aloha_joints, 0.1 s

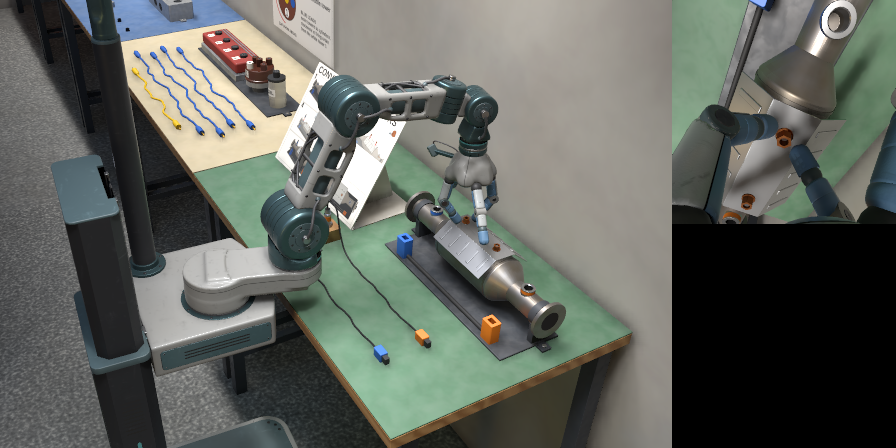R joints 14 -15 19 89 12 73 5, 619 -62 156, -1 -6 -100, 96 -27 0, 23, tips 0 -21 157, 123 0 138, 0 21 157, -124 0 138. Torso joints 578. Base. Camera -210 -1246 1118, 33 75 -57, 92 -40 0
[0.238, -0.257, 0.326, 1.545, 0.202, 1.278, 0.095, 0.14, 0.000, -0.021, 0.157, 0.123, 0.000, 0.138, 0.000, 0.021, 0.157, -0.124, 0.000, 0.138, 0.578, 0.000, 0.000, 0.000]

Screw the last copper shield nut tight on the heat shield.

[0.287, -0.343, 0.311, 1.570, 0.237, 1.244, -0.379, 0.15, 0.000, -0.021, 0.157, 0.123, 0.000, 0.138, 0.000, 0.021, 0.157, -0.124, 0.000, 0.138, 0.578, 0.000, 0.000, 0.000]
